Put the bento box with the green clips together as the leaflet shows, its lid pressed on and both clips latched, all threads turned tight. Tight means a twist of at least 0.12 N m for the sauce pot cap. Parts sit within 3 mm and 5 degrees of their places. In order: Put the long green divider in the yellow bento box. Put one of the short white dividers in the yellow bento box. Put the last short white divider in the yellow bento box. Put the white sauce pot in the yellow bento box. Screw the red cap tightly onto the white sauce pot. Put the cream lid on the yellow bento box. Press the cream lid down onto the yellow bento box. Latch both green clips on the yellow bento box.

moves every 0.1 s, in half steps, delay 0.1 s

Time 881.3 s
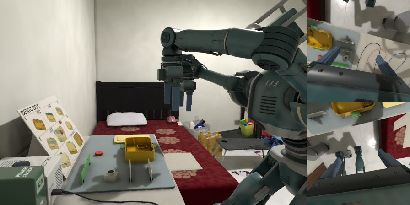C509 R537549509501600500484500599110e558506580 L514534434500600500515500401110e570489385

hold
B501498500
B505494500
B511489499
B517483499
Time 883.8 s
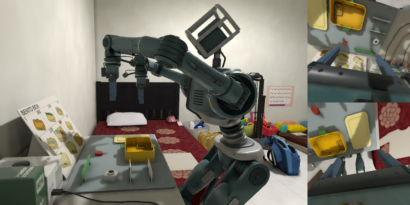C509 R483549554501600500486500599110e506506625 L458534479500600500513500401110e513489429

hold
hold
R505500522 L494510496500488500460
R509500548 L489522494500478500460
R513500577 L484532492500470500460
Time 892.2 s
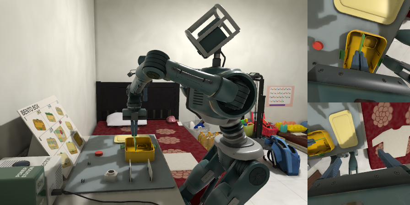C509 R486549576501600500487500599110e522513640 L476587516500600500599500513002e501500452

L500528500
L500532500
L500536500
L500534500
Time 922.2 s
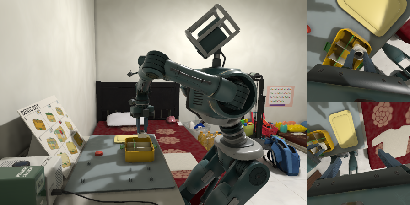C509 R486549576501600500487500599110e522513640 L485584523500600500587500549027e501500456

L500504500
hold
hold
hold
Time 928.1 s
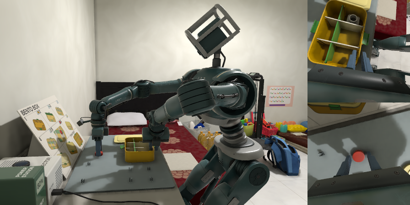C509 R438604500501600500485500599047e484532558 L500595495492580559599500513016e528521398

hold
R500498500500500500460 L500498500500500500484
R500498500500500500460
R500500500500500500460 L500500500
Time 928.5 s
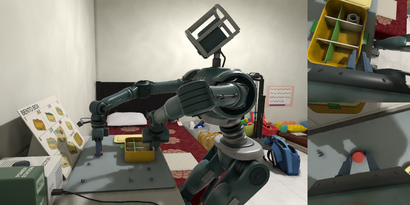C509 R438604500501600500485500599035e484532558 L500594495492580559599500513006e528521397

R500500500500500500464
R500496500
R500476500
R503450501
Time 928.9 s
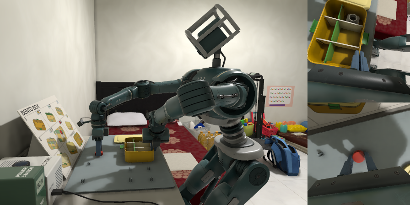C509 R438602500500600500485500599035e484531559 L500594495492580559599500513002e528521397

R514426507500494500500
R530418514500486500500
R553438523499474498500
R570468532499466498500
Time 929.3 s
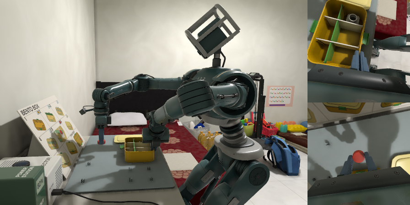C509 R444587503500600500475500597035e482522568 L500594495492580559599500513002e528521397

R578486537501462497500
R581490538501460497500
R581490538502460499500
R580492536500460500500
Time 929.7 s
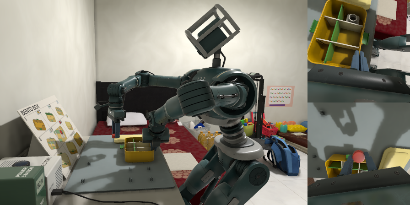C509 R461584511500600500449500586035e483518583 L500594495492580559599500513002e528521397

R580492536501460497500
R580490536501460497500
R580490536501460497500
R576494536501462497500
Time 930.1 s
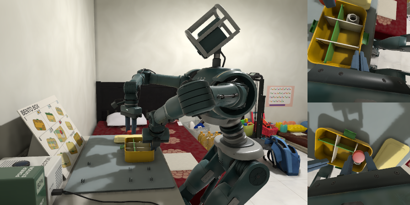C509 R478582519500600500426500567035e485517594 L500594495492580559599500513002e528521397

R560508529501470497500
R540522518500480500500
R521528509500490500500
R508526503
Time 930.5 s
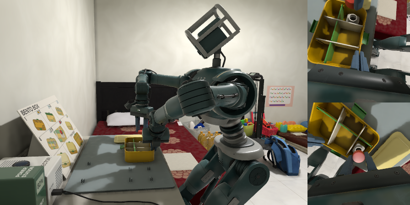C509 R487585523500600500416500555035e487518598 L501594495492580559599500513002e528521397

R500518500
R497512499
hold
R500504500
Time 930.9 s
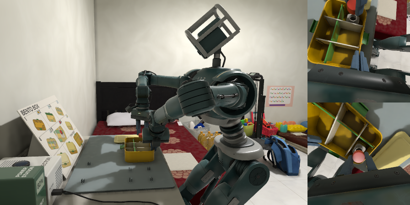C509 R487588523501600500416501555035e486520598 L500594495492580559599500513002e528521397

hold
hold
hold
R500516500
R497532499
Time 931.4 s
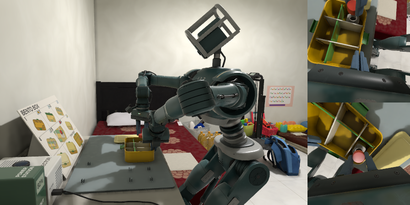C509 R487588523500600500416501555035e486521598 L500594495492580559599500513002e528521397

R498534501
R498526501500500500500
R500518500
R500514500
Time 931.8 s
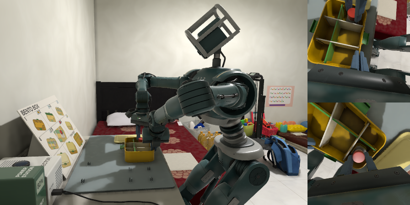C509 R487594523501600500416501555035e486524597 L500594495492580559599500513002e528521397

hold
hold
R500504500500500500504
R499508498502508499500
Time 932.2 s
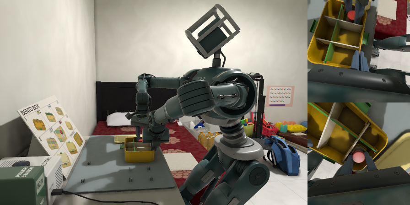C509 R487595523500600500416501555035e486524597 L501594495492580559599500513002e528521397

R499508498500544500500
R500508500500586500500
R500508500500608500500
R500508500500612500500e498506501
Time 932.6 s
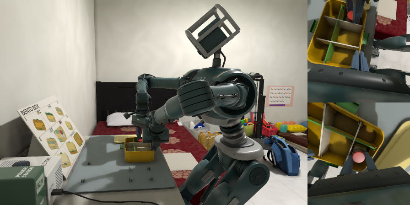C509 R487596523501600500445500583035e486525597 L500594495492580559599500513002e528521397

R500506500500612500500e499504498
R500506500500612500500
R500506500498612501500
R499506498498614501500
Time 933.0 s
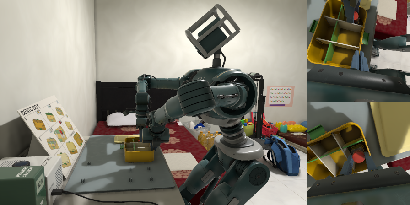C509 R487595523501600500520500598035e486526598 L500594495492580559599500513002e528521397

R496508500500620500500
R498506501500614500500e500504500
R499506503500614500500
R499506503501614502500
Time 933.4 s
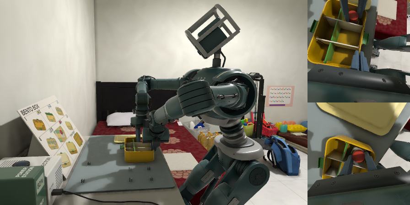C509 R487596523501600500586499552035e486527597 L500594495492580559599500513002e528521397

R501506502501612502500
R502506504501612502500
R502506504500614500500
R502506504500614500500e501504502
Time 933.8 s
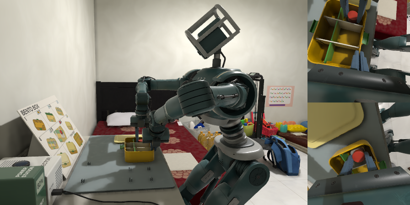C509 R487596523500600500596499474035e486529598 L501594495492580559599500513002e528521397

R501506502500612500500
R501506502502612499500
R501506502502612499500
R500506500500614500500
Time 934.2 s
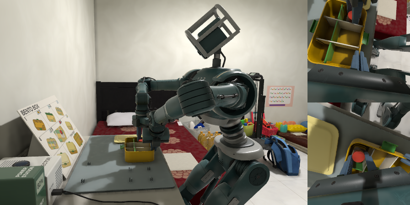C509 R487596523501600500548499412035e486531598 L501594495492580559599500513002e528521397

R500506500501614502500
R500506500501614502500
R500506500501612502500e500504500
R500506500500608500500
